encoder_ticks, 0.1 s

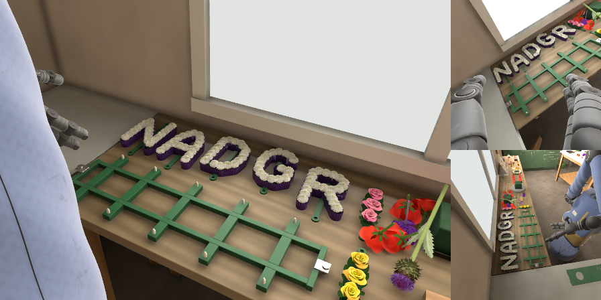R joints 160 -14 -118 102 -80 27 -28, 661 132 310, 62 -47 -63, -75 -60 -29, 152, tips 0 -92 177, 15 90 178, -15 90 178. Torso joints 451. Base. Camera 58 -315 683, 80 14 -58, 19 -98 2
3867,1888,706,3207,1134,2356,1731,152,0,-92,177,15,90,178,-15,90,178,451,0,0,2048

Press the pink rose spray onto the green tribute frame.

3868,1888,707,3207,1134,2356,1731,152,0,-92,177,15,90,178,-15,90,178,451,0,0,2048
